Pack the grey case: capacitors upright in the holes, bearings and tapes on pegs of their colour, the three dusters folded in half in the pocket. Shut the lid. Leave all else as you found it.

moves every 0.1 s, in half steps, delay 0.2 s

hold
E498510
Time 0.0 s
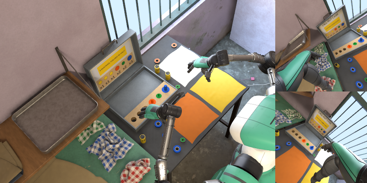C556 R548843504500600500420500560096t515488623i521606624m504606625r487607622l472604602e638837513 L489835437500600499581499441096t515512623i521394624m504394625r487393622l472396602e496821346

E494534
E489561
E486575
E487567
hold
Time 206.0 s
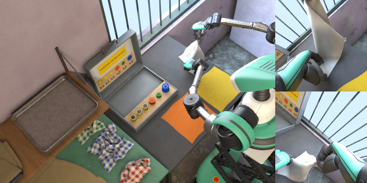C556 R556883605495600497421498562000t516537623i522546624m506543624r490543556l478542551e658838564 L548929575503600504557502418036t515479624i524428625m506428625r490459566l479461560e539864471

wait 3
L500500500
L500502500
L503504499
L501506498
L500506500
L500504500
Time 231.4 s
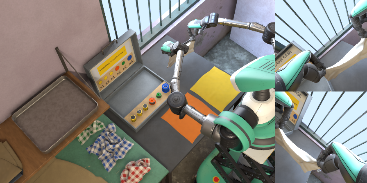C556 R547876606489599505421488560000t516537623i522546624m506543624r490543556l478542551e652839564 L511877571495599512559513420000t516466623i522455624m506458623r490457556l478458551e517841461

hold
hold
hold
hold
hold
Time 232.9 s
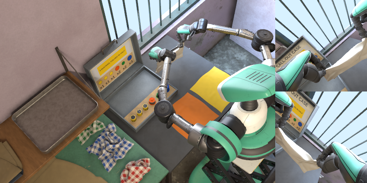C556 R526875592488599506421487560000t516537623i522546624m506543624r490543556l478542551e632839549 L490876557495599513558514420000t516466623i522455624m506458623r490457556l478458551e496841446

hold
hold
hold
hold
hold
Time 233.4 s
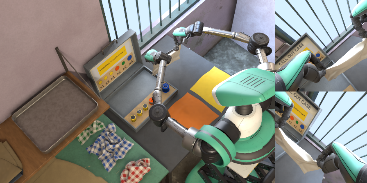C556 R525875591487599505422487561000t516537623i522546624m506543624r490543556l478542551e630839547 L489876556494599513558514420000t516466623i522455624m506458623r490457556l478458551e494841445

R501498498
hold
hold
hold
hold
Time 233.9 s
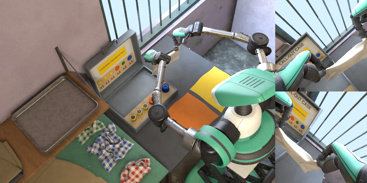C556 R524875590487599505422487561000t516537623i522546624m506543624r490543556l478542551e630839547 L488876555494599513558514420000t516466623i522455624m506458623r490457556l478458551e494841444

hold
hold
hold
hold
hold
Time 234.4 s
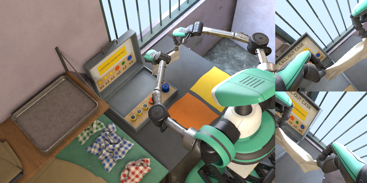C556 R524875590487599505422487560000t516537623i522546624m506543624r490543556l478542551e630839547 L488876555494599513558514420000t516466623i522455624m506458623r490457556l478458551e494841444

hold
hold
hold
hold
hold
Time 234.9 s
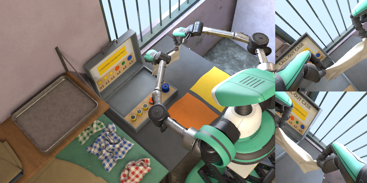C556 R524875590487599505422487560000t516537623i522546624m506543624r490543556l478542551e630839547 L488876555494599513558514420000t516466623i522455624m506458623r490457556l478458551e494841444

hold
hold
hold
E504498
E523490
E550480
